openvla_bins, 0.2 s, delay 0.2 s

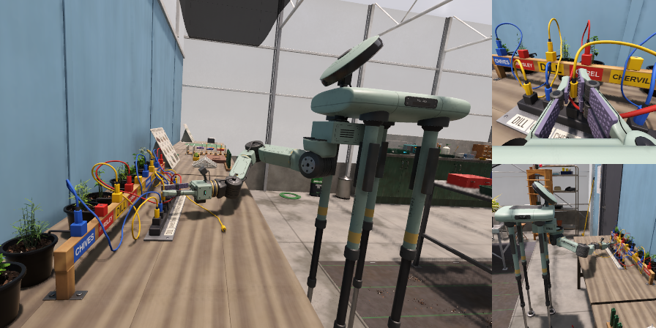R -270 97 861, -88 2 -47, -47 -18 87, 12. Base. Camera 1174, 8 -98 -16

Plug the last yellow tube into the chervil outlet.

128 128 128 128 128 128 1 128 128 128
